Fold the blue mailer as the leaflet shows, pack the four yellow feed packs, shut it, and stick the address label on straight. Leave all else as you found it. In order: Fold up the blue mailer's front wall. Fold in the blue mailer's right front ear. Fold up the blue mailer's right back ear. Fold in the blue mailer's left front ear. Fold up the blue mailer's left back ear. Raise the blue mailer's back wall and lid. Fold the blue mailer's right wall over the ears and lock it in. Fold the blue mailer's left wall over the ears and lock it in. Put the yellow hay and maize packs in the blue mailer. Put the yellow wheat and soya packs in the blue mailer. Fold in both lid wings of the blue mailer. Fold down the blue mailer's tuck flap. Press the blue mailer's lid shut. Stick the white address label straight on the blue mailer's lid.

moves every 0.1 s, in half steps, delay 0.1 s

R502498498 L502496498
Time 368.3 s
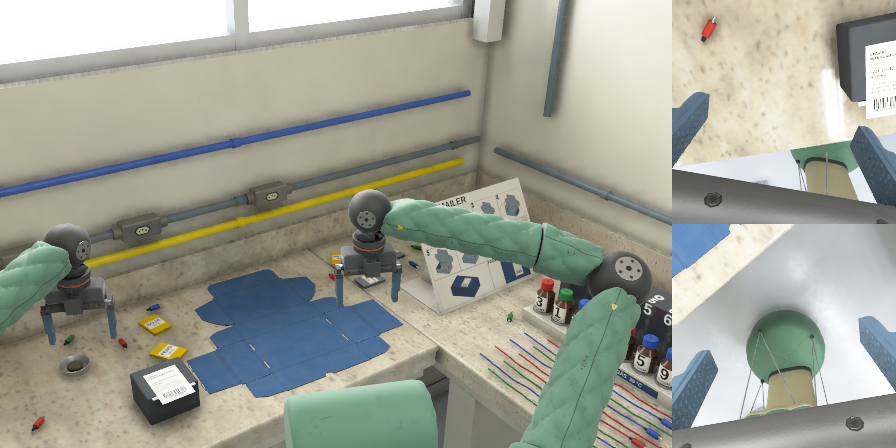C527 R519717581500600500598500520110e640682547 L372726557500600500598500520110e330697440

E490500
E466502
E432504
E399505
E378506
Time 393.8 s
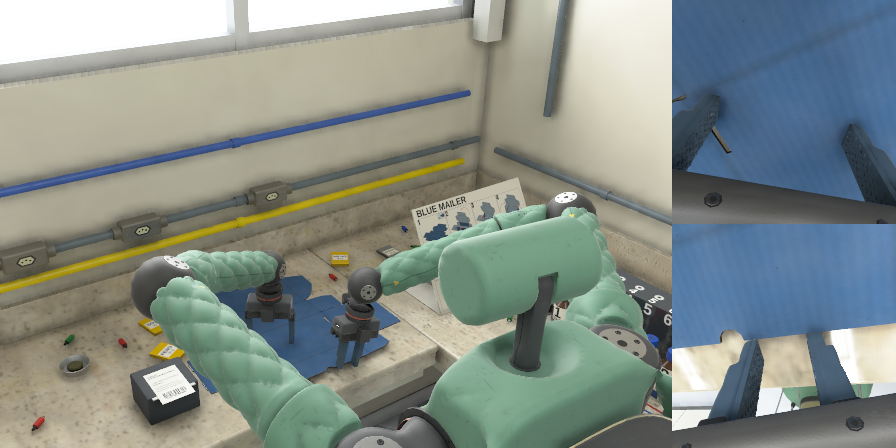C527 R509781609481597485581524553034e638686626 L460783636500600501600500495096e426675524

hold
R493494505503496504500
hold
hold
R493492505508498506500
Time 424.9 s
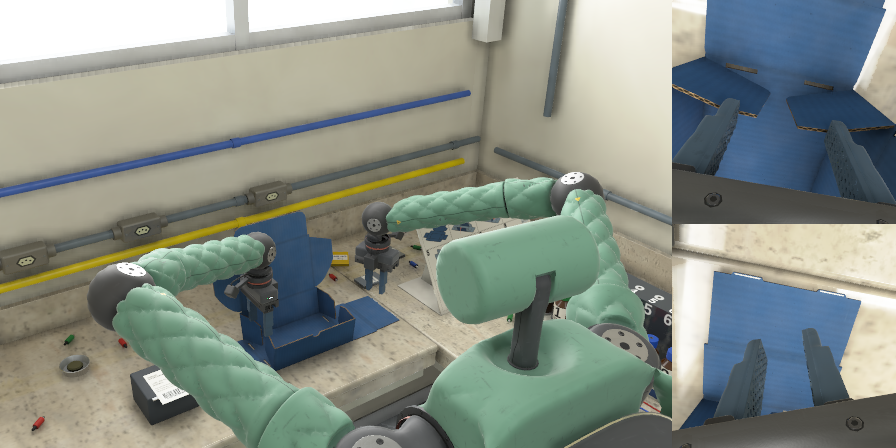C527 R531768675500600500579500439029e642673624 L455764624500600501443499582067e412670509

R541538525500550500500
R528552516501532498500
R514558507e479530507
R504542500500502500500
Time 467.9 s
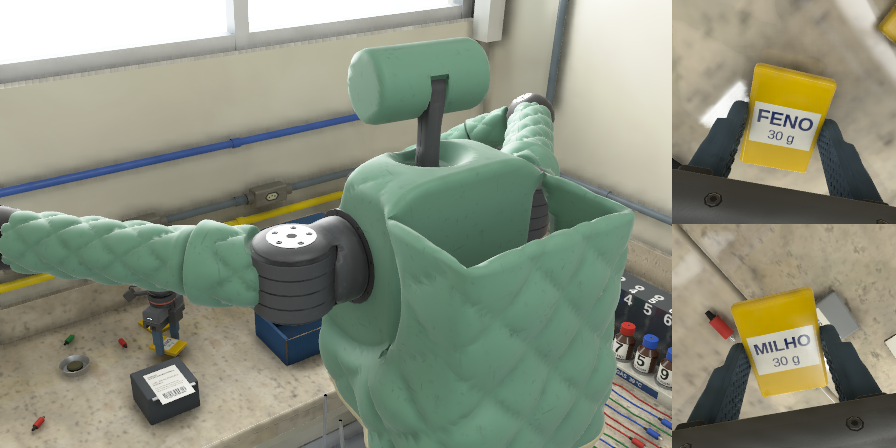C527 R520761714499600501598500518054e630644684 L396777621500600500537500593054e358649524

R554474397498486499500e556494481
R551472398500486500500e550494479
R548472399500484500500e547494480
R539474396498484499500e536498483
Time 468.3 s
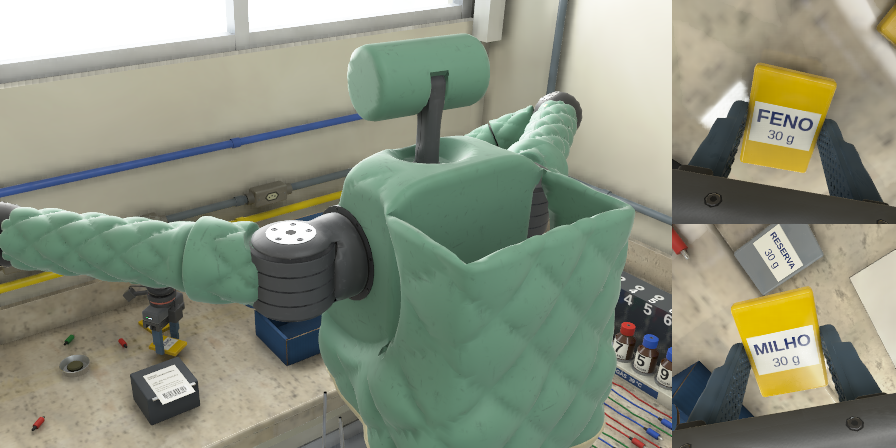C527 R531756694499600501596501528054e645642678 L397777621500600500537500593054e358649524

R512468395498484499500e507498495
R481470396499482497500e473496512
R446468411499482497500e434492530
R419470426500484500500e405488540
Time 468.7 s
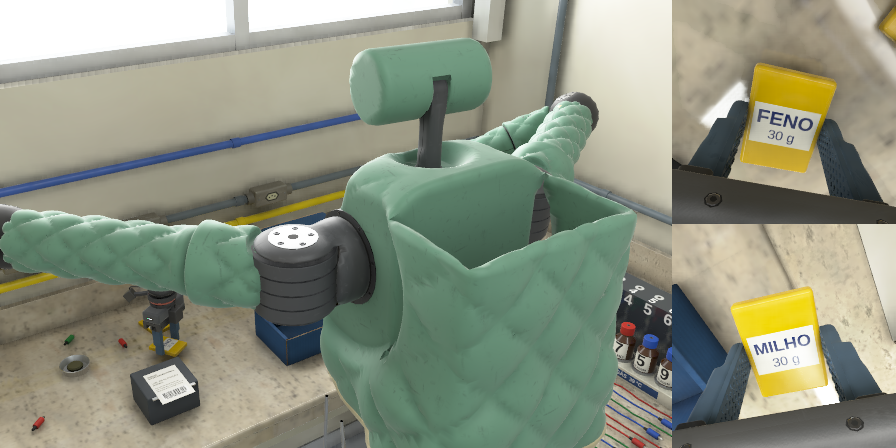C527 R533751675500600500592500539054e647641677 L397777621500600500537500593054e358650523

R408474434500486500500e393490542
R404474438500486500500e385490540
R404478438500484500500e378494536
R407492440499486502500e375502530
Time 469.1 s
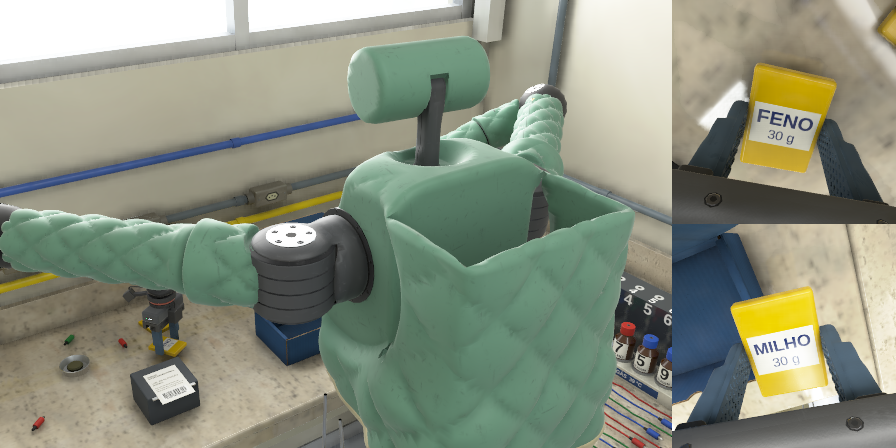C527 R515746662500600500588499548054e628638684 L396777621500600500537500593054e358649524

R421528448499488502500
R438562459499490502500
R467590477
R487604491e445566504 L504492497
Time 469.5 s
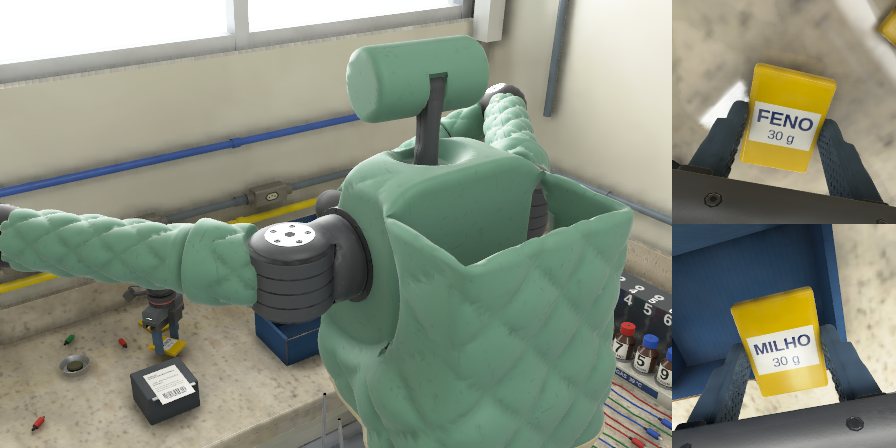C527 R497753650500600500582500557054e603645690 L396777621500600500537500593054e358649524

R500610500e456564501 L508466498
R503606499e462562500 L517440493500502500500
R504582497 L542444482500508500500
R504560497 L565462469500512500500
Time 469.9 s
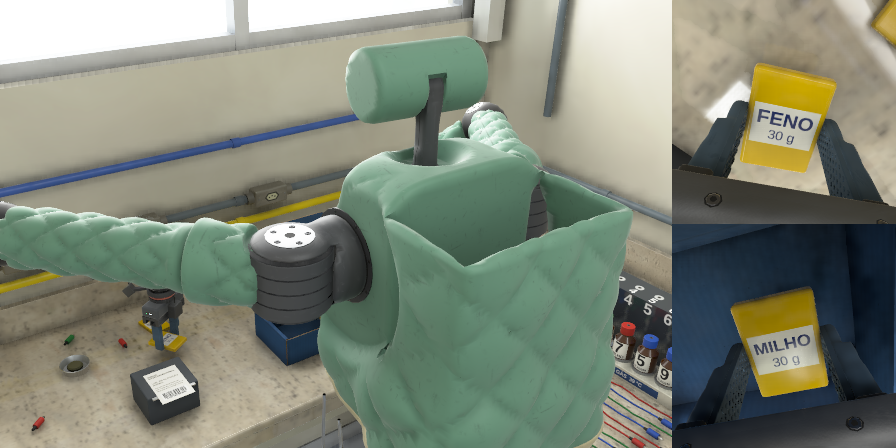C527 R496776650500600499582500557054e596656690 L398770620500600500538500592054e357644521

R503530499 L552484476500510500500
R503508499 L521492491
hold
hold
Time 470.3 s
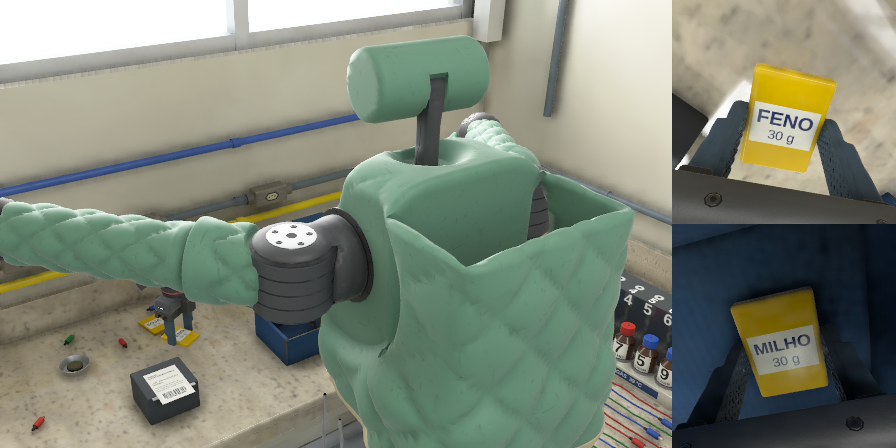C527 R496782650500600500582500557054e595659689 L406767616500600500543500590054e357644521

hold
hold
L504496497
hold
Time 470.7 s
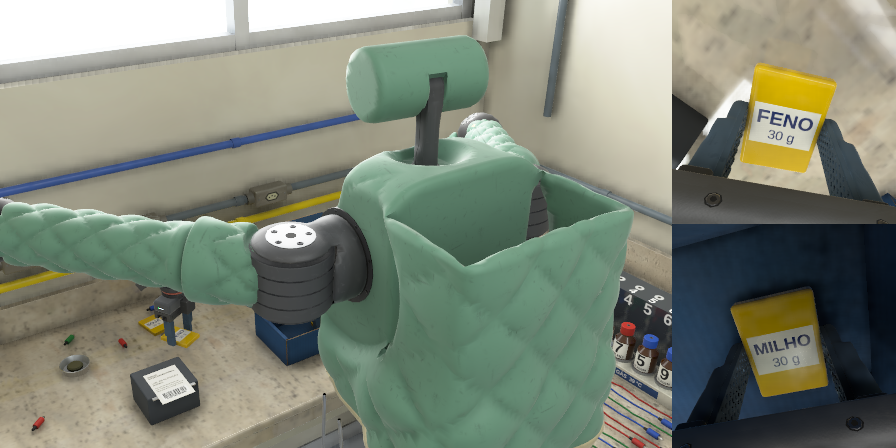C527 R496782650500600500582500557054e596659689 L406767616500600500543500590054e357644521

L504496497
R503498499
hold
hold
R502498496500500500513 L542490482500508500500e504502518
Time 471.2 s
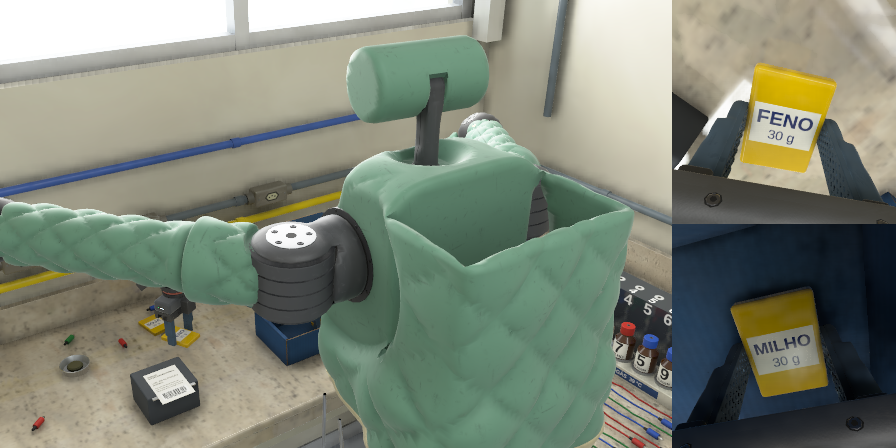C527 R496782650500600500582500557054e596659689 L406767616500600500543500590054e357644521

R504492497 L584484464500516500500e505496523
R504460497 L605482454499520502500
R504424497 L604482456500520500500
R502396496 L607484467500520500500
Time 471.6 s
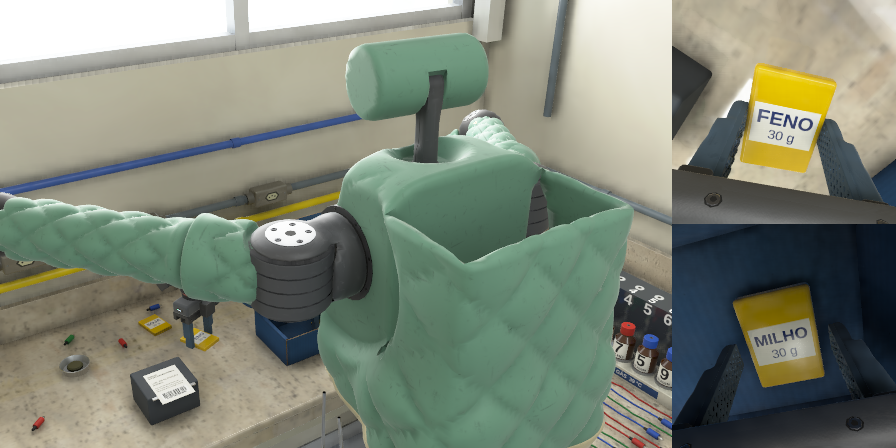C527 R496777650500600500582500557067e596657689 L422765609500600500553500585054e357642523

R501388498e514438503 L603482483500520500500e521502566
R500380500 L600482518500520500500
R500382500 L592482548498520499500
R503384499 L590482565498520499500
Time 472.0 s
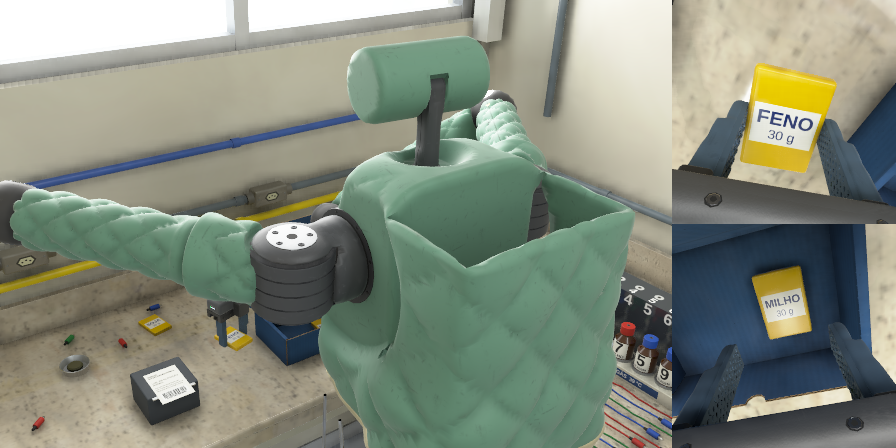C527 R496754650499600500582501557067e602644690 L443761609500600500564500577054e361643534

R508386502e522444494 L586484567500520500500e555496608
R527394513501506498500e544444490 L586482568503520499500e554494605
R549410527501512498500e568458485 L585482565503520499500e558500598
R573444542500520500500e594482478 L586484563500520500500e564510592
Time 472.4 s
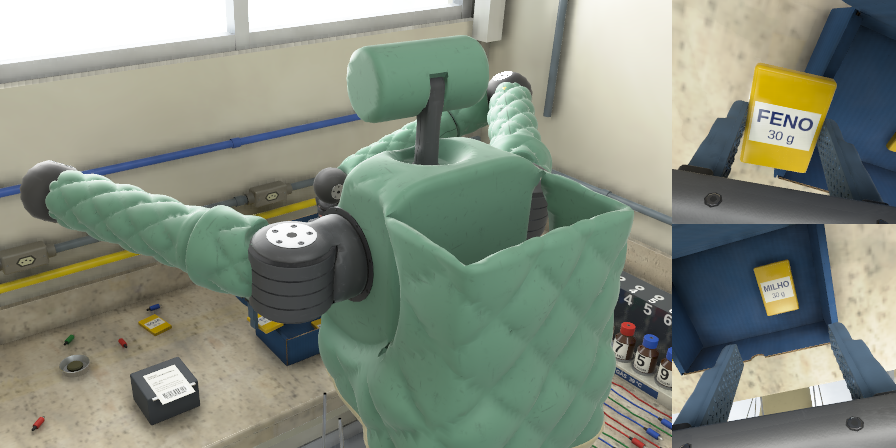C527 R500732652500600500584500554067e610632688 L461758624500600500575500566054e371642555

R588480552500524500510 L580492562500518500500e562512586
R593508560500526500500 L557526542500512500500
R592520561500528500500 L532560524501508498500
R586524563501528498500 L510588508
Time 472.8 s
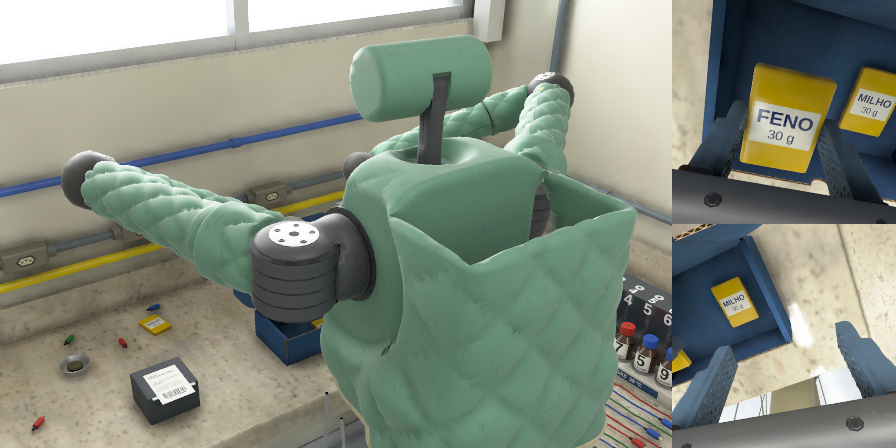C527 R518728664499600500592501539077e633630682 L475761635499600499582501558054e383644572

R579524568501528498500e575520468 L498596499e520570518
R553524582501530498500 L497582494
R524524593500534500500 L498558495502500501513
R488526598500534500500 L497530496
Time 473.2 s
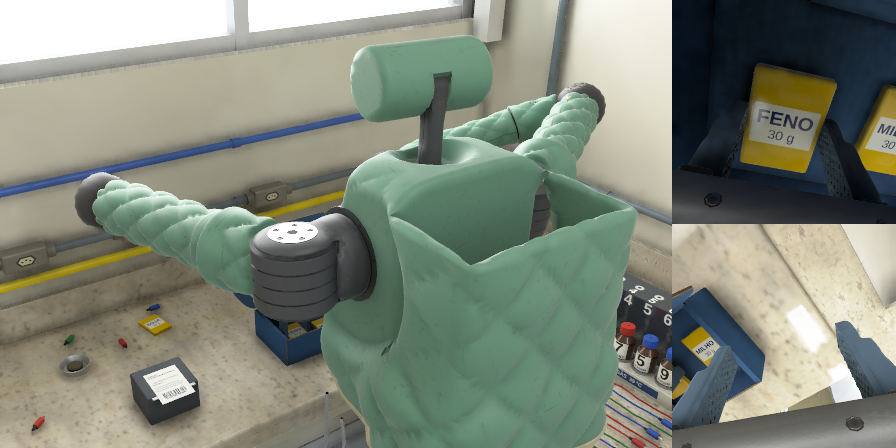C527 R532735683500600500599500515077e651636675 L476780636500600500582500557054e387658575

R461524597500530500500e430504532 L499504497
R443522596501528498500e412500541 L498462499e497480501
R441518591503528499500e414506537 L497426496e492454498
R460520594502530501500e425512530 L493396492e487432491
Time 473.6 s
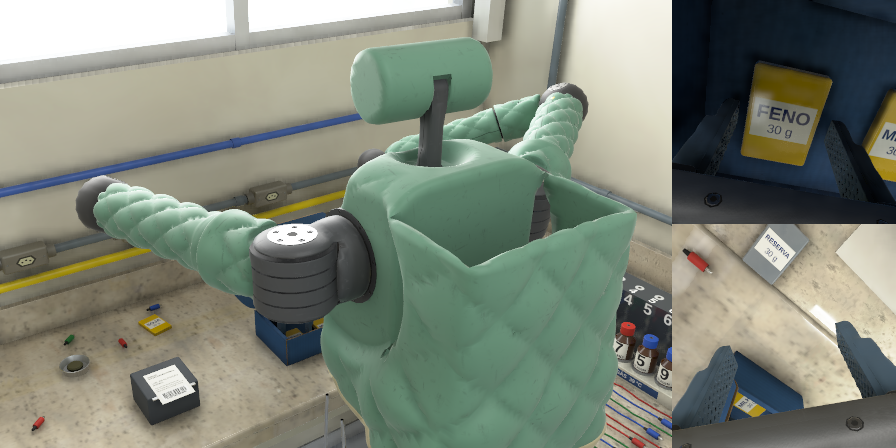C527 R523740704500600499600500494077e638636681 L476775636500600500582500557067e386654575

R488524598502532501500 L484398480500498500500
R526522594502532501500 L459418462
R555522582502530501500 L434456441500496500510e447472430
R579522577502530501500 L417484427500494500500e444482419
